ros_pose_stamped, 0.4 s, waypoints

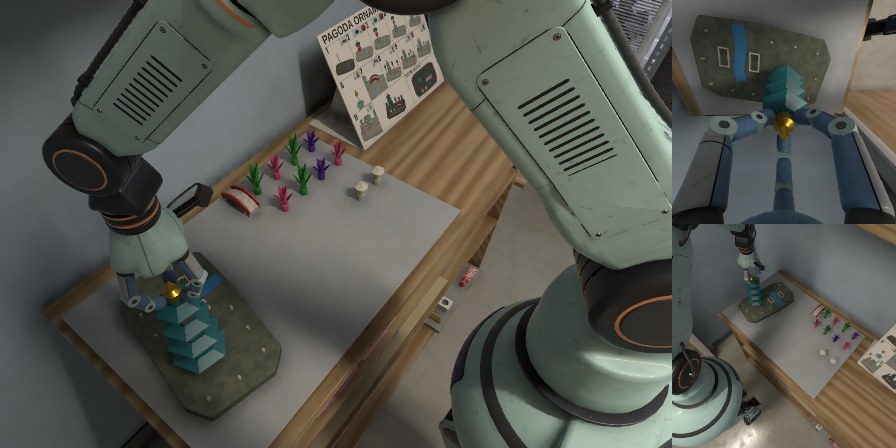R 464 240 987, 0 0 -100, -85 52 0, 25, tips 0 -20 146, 18 11 147, -18 10 147. Base. Camera 73 374 1516, 40 -52 -75, -79 -61 0
pose: {position: {x: 0.4643, y: 0.2403, z: 0.9867}, orientation: {x: -0.488, y: 0.873, z: 0.001, w: 0.001}}
gripper: {position: 0.0249}
thumb: {thumb_x: 0.0000, thumb_y: -0.0203, thumb_z: 0.1464}
index: {index_x: 0.0178, index_y: 0.0106, index_z: 0.1469}
middle: {middle_x: -0.0176, middle_y: 0.0101, middle_z: 0.1470}
base: {forward: 0.0000, left: 0.0000, turn_left: 0.000}

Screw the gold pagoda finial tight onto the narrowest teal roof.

pose: {position: {x: 0.4647, y: 0.2399, z: 0.9873}, orientation: {x: -0.486, y: 0.874, z: 0.001, w: 0.001}}
gripper: {position: 0.0049}
thumb: {thumb_x: 0.0000, thumb_y: -0.0111, thumb_z: 0.1432}
index: {index_x: 0.0058, index_y: 0.0034, index_z: 0.1417}
middle: {middle_x: -0.0051, middle_y: 0.0028, middle_z: 0.1416}
base: {forward: -0.0002, left: -0.0003, turn_left: 0.001}
